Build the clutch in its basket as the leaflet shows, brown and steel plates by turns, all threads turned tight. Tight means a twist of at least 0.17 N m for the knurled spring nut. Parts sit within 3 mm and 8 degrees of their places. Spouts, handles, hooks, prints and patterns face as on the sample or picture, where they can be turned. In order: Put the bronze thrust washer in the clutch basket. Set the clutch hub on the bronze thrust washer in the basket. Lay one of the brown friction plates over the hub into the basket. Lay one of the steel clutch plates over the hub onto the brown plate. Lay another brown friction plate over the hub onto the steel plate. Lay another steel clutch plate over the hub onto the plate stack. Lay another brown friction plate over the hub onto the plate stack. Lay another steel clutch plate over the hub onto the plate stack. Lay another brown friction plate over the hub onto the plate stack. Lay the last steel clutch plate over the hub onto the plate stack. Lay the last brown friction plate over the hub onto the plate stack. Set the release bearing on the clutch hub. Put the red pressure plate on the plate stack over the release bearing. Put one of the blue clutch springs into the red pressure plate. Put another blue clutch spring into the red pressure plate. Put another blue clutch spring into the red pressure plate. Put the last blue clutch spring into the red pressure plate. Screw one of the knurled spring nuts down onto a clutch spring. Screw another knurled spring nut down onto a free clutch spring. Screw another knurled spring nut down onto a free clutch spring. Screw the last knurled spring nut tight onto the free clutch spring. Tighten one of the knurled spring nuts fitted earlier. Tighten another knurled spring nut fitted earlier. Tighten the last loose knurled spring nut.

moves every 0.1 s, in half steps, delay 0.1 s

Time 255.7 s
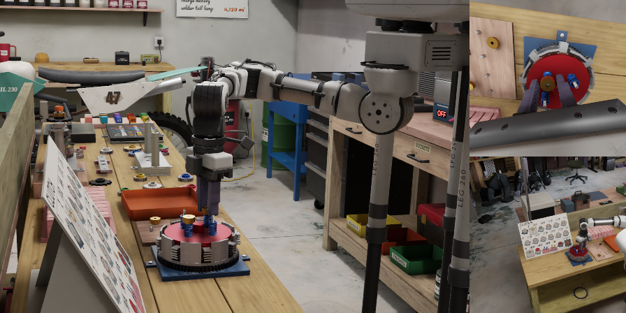C513 R489604580501600500564500423031e508544669

R500500500500382500500
R500500500500380500500e500506502
R500500500500380500500
R500500500500382500500e500506502
R500500500500382500500
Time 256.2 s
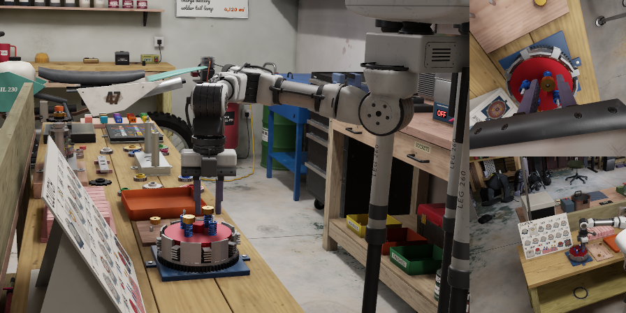C513 R489604580501600501599499516031e508547669

R500500500500380500500e498512498
R500500500500380500500
R500500500498382500500e500506502
R500502500498382500500
R500500500500380500500e500502502
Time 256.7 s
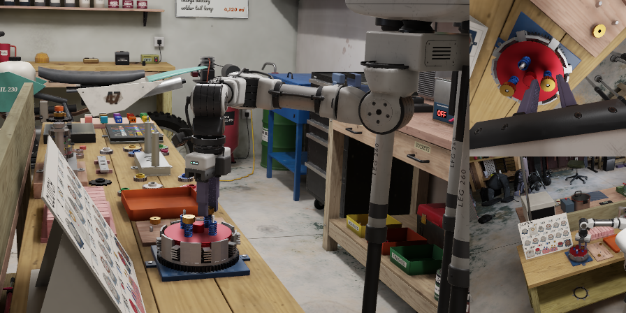C513 R489604580501600500536499593031e508550669

R500500500500380500500
R500500500500382500500
R500500500500382500500e500506502
R500500500500380500500
R500500500500388500500e500502502
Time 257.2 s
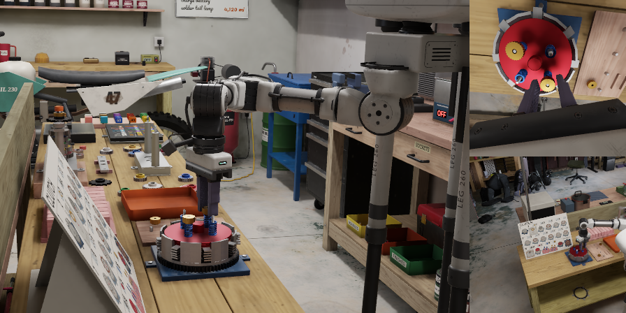C513 R489604580501600501438500579031e508552668

R500500498498428500500
R500500500500470500500
hold
R500500500500500500469
hold
